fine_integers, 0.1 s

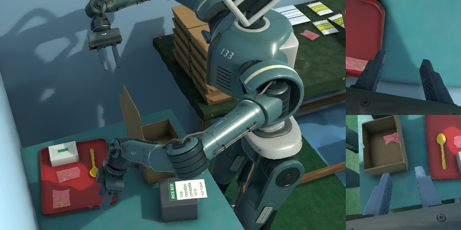R 423 -269 274, -8 71 -70, 99 13 1, 34. L 534 147 81, 39 -1 -92, 3 100 0, 50. Base. Camera 544 1316 1349, -15 -75 -64, -97 23 -4
42263,-26875,27446,-16243,-18507,-6946,3397,53420,14737,8084,465,27412,-58,5004,0,0,0

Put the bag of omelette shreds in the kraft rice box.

42261,-26898,27397,-16239,-18501,-6944,3397,57592,10460,7574,684,27222,-189,5505,-12,4,0
